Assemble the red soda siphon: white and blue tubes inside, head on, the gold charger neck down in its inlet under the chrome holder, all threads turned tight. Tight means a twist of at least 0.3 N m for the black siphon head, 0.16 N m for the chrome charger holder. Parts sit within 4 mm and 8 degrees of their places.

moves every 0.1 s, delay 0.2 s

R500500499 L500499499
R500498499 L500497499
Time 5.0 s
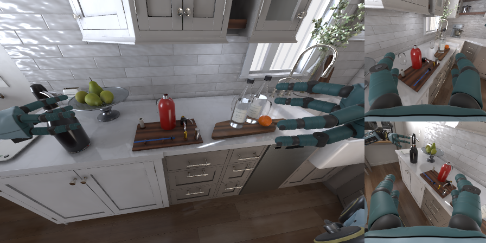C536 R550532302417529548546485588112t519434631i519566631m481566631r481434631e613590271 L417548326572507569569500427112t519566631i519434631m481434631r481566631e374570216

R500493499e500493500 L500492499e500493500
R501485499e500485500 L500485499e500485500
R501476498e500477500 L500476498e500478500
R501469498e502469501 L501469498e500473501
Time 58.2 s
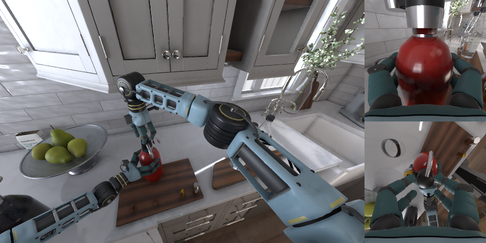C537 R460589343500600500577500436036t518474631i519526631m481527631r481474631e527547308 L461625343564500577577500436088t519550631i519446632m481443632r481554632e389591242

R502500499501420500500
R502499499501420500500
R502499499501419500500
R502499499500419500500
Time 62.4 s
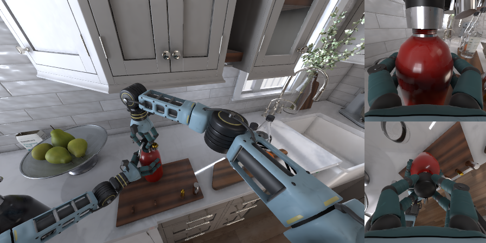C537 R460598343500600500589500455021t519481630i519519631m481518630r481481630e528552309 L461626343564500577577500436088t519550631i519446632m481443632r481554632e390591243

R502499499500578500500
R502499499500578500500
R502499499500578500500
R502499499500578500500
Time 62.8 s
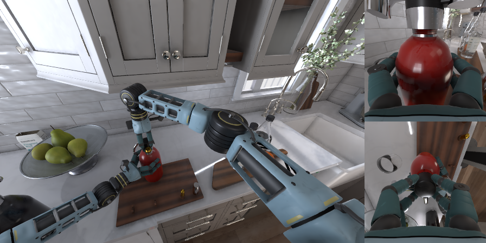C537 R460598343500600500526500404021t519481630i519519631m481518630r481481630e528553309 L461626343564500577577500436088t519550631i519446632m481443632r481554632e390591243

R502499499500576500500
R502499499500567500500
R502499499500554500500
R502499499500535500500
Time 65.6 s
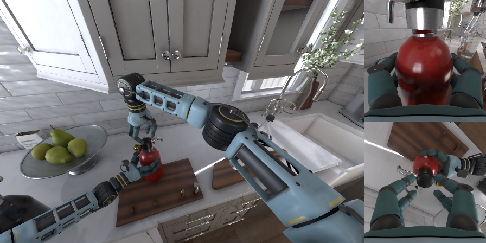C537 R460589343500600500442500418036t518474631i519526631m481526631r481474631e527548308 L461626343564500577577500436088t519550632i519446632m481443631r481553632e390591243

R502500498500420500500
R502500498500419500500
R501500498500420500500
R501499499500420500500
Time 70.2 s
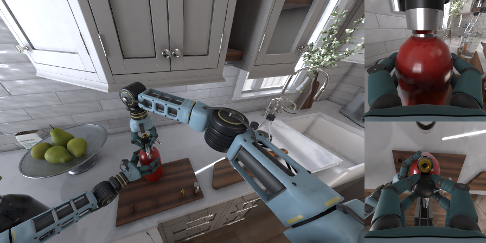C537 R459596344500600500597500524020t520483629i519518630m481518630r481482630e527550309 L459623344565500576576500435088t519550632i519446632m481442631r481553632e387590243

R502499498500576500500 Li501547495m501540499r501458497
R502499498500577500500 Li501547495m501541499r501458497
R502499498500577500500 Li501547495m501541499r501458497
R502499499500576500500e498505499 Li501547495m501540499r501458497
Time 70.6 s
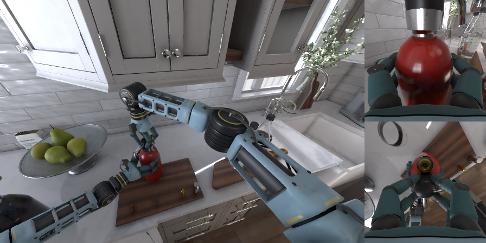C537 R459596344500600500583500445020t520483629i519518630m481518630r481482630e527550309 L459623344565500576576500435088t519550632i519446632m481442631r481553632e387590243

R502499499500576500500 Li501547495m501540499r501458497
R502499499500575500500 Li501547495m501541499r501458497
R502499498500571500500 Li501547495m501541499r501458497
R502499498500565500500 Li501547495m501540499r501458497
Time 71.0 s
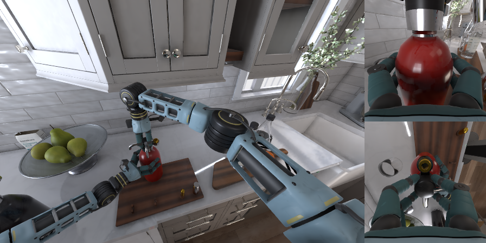C537 R460597343500600500516500401020t520483629i519518630m481518630r481482630e528552309 L461624343564500577577500436088t519550632i519446632m481442631r481553632e389591242

R502499499500557500500 Li501547495m501540500r501458497
R502499499500551500500 Li501547495m501541499r501458497
R502499499500544500500 Li501547495m501541499r501459497
R502499498500539500500i501458471m501458472r501542471 Li501547495m501540499r501459497
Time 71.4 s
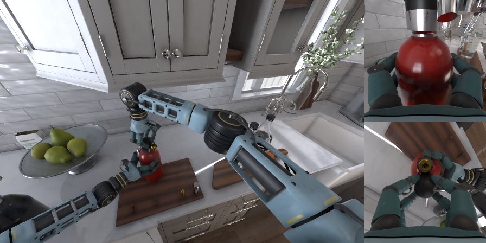C537 R460597343500600500446500416020t520483629i519518630m481518630r481482630e528553309 L461625343564500577577500436088t519550632i519446632m481442631r481553632e389591242

R502499499500534500500i501458471m501458472r501542471 Li501547495m501540499r501459497
R502499499500530500500t498528485i501458471m501458471r501542471 Li501547495m501540499r501459497
R502499499500521500500 Li501547495m501540499r501459497
Li501547495m501540499r501459497
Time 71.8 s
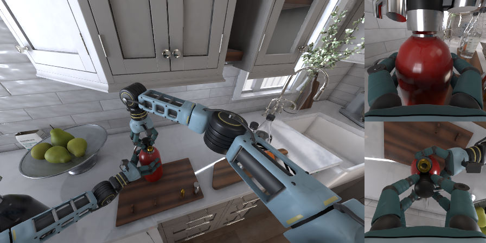C537 R460597343500600500415500447019t520483629i519518630m481518630r481482630e528553309 L461625343565500576576500435088t519550632i519446632m481442631r481553632e389591243

Li501547495m501540499r501459497
Li501547495m501540499r501459497
Li501547495m501540499r501459497
Li501547495m501540499r501459497
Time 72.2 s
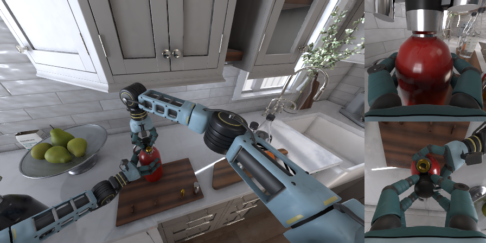C537 R460597343500600500408500461020t519482630i519518630m481519630r481482630e528553309 L461625343566500575575500434088t519550632i519445632m481442631r481553632e389590243

Rt500522490i501467480m501466480r501534480 Li501547495m501540499r501459497
Rt500508497i500487495m500487495r500513495 Li501547495m501540499r501459497
R501498499t500499500i500501500m500501500r500499500 Li501547495m501540499r501459497
Rt500497500i500503500m500503500r500497500 Li501547495m501540499r501459497
Rt500496500i500504500m500504500r500496500 Li501547495m501540499r501459497
Rr500497500 Li501547495m501540499r501459497
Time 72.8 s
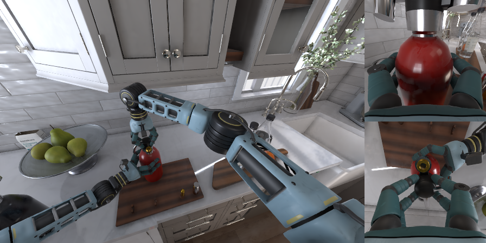C537 R460597343500600500408500461022t519481630i519519630m481520630r481481630e528553309 L461625343566500575575500434088t519550632i519445632m481442631r481553632e389590243

Li501547495m501540499r501459497
R502500499i500501500 Li501547495m501541499r501459497
Ri500502500r500499500 Li501547495m501541499r501459497
Rt500498500i500503500m500501500r500498500 Li501547495m501540499r501459497
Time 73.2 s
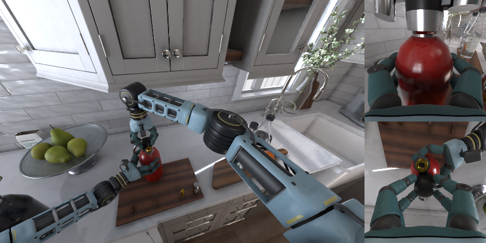C537 R460597343500600500407500463030t519477630i519523630m481524630r481477630e528553309 L461625343565500576576500435088t519550632i519445632m481442631r481553632e389591243

R502498499t500498501m500502501r500497501 Li501547495m501540499r501459497
R502491499t499498501i500502501 Li501547495m501541499r501459497
R502481498 Li501547495m501541499r501459497
R503468498500499500500r500499500 Li501547495m501541499r501459497
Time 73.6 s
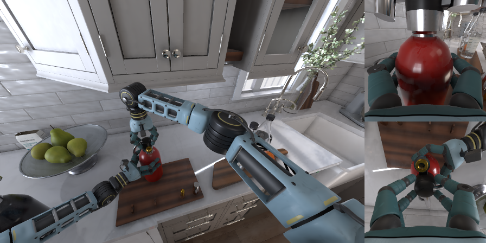C537 R460597343500600500407500464034t519475630i519525630m481525631r481475631e528553309 L461625343564500577577500436088t519550632i519445632m481442631r481553632e389591243

R504460496500497499500t500499500 Li501547495m501540499r501459497
R511463489501488495500 Li501547495m501540499r501459497
R519474480502477491500 Li501547495m501541499r501459497
R529491470504462485500e523480506 Li501547495m501541499r501459497
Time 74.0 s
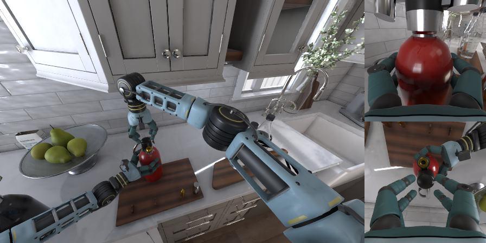C537 R460588343501600500408501462037t518474631i519526631m481526631r481474631e527549308 L461625343564500577577500436088t519550632i519445632m481442631r481553632e389591242

R537508462505451480500e530472506 Li501547495m501541499r501459497
R543523457505443476500e532468504 Li501547495m501541499r501459497
R546534455505441474500e529470501 Li501547495m501541499r501459497
R545542457504442474500e525481501 Li501547495m501540499r501459497
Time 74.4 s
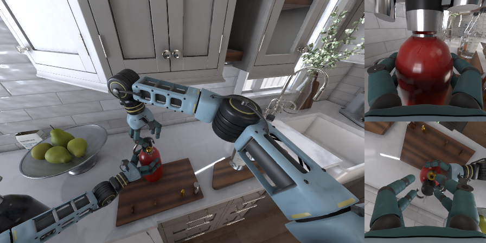C537 R468585334514599509431517429037t518473631i519526631m481526631r481473631e533543309 L461625343564500577577500436088t519550632i519446632m481442631r481553632e389591242

R544547458504444476500e519491502 Li501547495m501540499r501459497
R541551460503448477500 Li501547495m501541499r501459497
R538554461503451479500 Li501547495m501541499r501459497
R535555463503452480500 Li501547495m501541499r501459497
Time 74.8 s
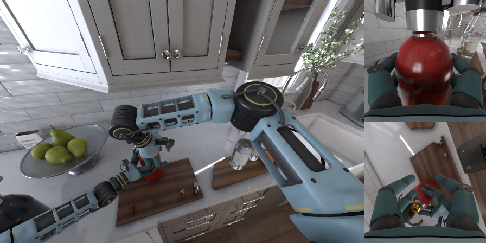C537 R482598322528591530492533406037t518473631i519526631m481526631r481473631e541536310 L460625344564500577577500436088t519550632i519445632m481442631r481553632e389591243

R532554465504451480500 Li501547495m501540499r501459497
R528549468504447478500 Li501547495m501540499r501459497
R525543472505444476500 Li501547495m501541499r501459497
R522538477505441475500 Li501547495m501541499r501459497
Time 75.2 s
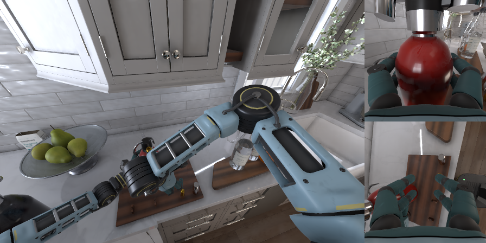C537 R492615311527583550548533419037t518473631i519526631m481526631r481473631e542538311 L460625344564500577577500436088t519550632i519445632m481442631r481553632e389591243

R519535482505440475500 Li501547495m501541499r501459497
R516535491505442476500 Li501547495m501541499r501459497
R514536499504447479500 Li501547495m501541499r501459497
R509533508503462485500 Li501547495m501541499r501459497
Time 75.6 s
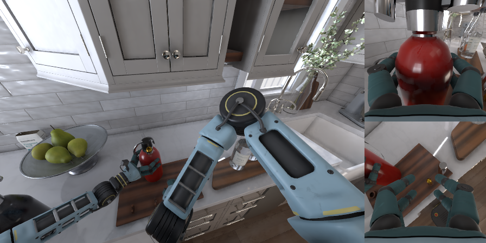C537 R499627305510573567593517468037t518473631i519526631m481526631r481473631e536539310 L460625344564500577577500436088t519550632i519445632m481442631r481553632e389591243

R505527513502478491500 Li501547495m501541499r501459497
R502517511 Li501547495m501541499r501459497
Li501547495m501541499r501459497
R501503502 Li501547495m501541499r501459497
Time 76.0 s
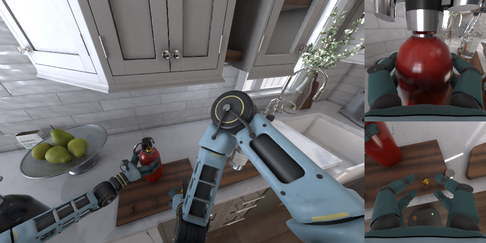C537 R501637308493571571600501508037t518473631i519526631m481526631r481473631e532540309 L460625344564500577577500436088t519550632i519445632m481442631r481553632e389591243

Li501547495m501541499r501459497
Li501547495m501541499r501459497
Li501547495m501541499r501459497
Li501547495m501541499r501459497
Li501547495m501541499r501459497
Li501547495m501541499r501459497
R500500499 Li501547495m501541499r501459497
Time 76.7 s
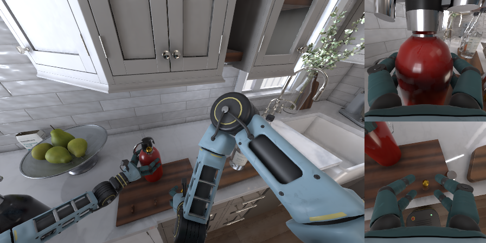C537 R501639309493571570600500510037t518473631i519526631m481526631r481473631e532541309 L460625344564500577577500436088t519550632i519445632m481442631r481553632e389591243

Li501547495m501541499r501459497
Li501547495m501541499r501459497
Li501547495m501541499r501459497
Li501547495m501541499r501459497
Li501547495m501541499r501459497
Li501547495m501541499r501459497
R501501502 Li501547495m501541499r501459497
R502505506 Li501547495m501541499r501459497
R502509511 Li501547495m501541499r501459497
R501513515500499500500 Li501547495m501541499r501459497
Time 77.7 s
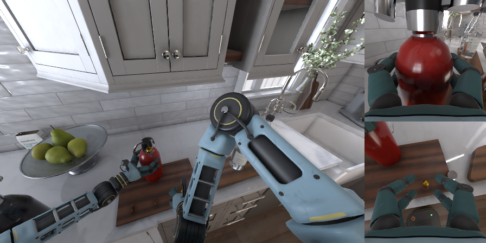C537 R500639309493571570600500510037t518473631i519526631m481526631r481473631e532541309 L460625344564500577577500436088t519550632i519445632m481442631r481553632e389591243

R501515517 Li501547495m501541499r501459497
R500514516 Li501547495m501541499r501459497
R501511512 Li501547495m501541499r501459497
Li501547495m501541499r501459497
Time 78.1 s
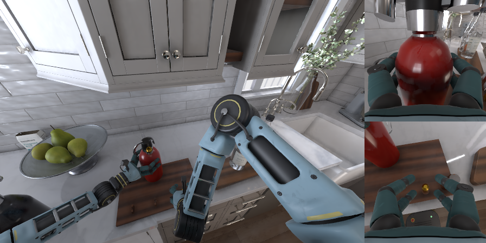C537 R500643313493571570599500510037t518473631i519526631m481526631r481473631e533542310 L460625344564500577577500436088t519550632i519445632m481442631r481553632e389591243

R501503502 Li501547495m501541499r501459497
Li501547495m501541499r501459497
Li501547495m501541499r501459497
Li501547495m501541499r501459497
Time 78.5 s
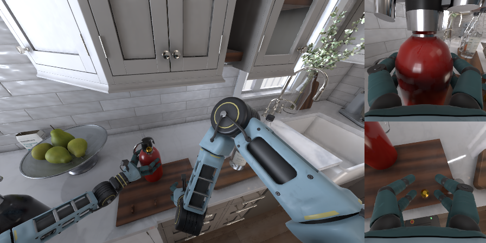C537 R500645316492571570599500510037t518473631i519526631m481526631r481473631e533544310 L460625344564500577577500436088t519550632i519445632m481442631r481553632e389591243

Li501547495m501541499r501459497
Rt500511500i500488500m500488500r500512500 Li501547495m501541499r501459497
Li501547495m501541499r501459497
R500499499t500506501i500495500m500495500r500505500 Li501547495m501541499r501459497
Rt500507498i500488496m500488496r500511496 Li501547495m501541499r501459497
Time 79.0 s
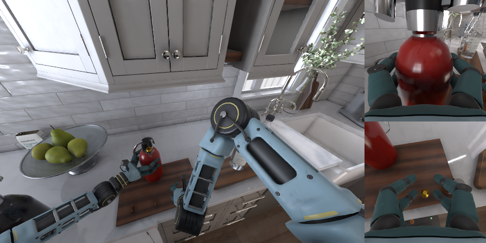C537 R500646316492571570599500510026t518479631i519521632m481521631r481479631e533544310 L460625344564500577577500436088t519550632i519445632m481442631r481553632e389591243

Rt500503500i500497500m500497500r500503500 Li501547495m501541499r501459497
Rt500508497i500487496m500488496r500512496 Li501547495m501541499r501459497
Rt500513494i500480490m500478489r500523489 Li501547495m501541499r501459497
Rt500513493i500479488m500475487r500525487 Li501547495m501541499r501459497
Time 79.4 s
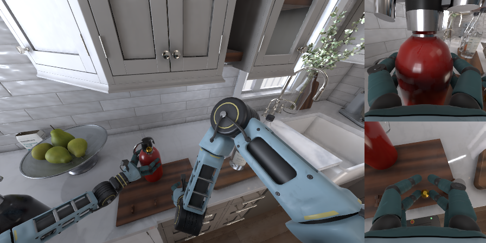C537 R500645316492571570599500510010t518486630i519512630m481515631r481484631e533544310 L460625344564500577577500436088t519550632i519445632m481442631r481553632e389591243

Rt500494503i500509504m500500501r500500501 Li501547495m502541499r501459497
Li501547495m502541499r501459497
Ri500510504m500500501 Li501547495m502541499r501460497
Rr500502500 Li501547495m502541499r501460497
